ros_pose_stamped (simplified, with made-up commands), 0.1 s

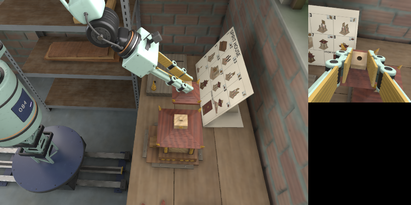R 880 -44 334, 74 1 -67, 0 -100 -1, 33. Camera 812 -578 941, -5 59 -81, 100 6 -2
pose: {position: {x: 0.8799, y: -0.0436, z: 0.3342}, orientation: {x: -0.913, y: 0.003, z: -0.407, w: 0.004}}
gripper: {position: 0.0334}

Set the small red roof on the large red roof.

pose: {position: {x: 0.8788, y: -0.0923, z: 0.3395}, orientation: {x: -0.911, y: 0.002, z: -0.413, w: 0.001}}
gripper: {position: 0.0004}
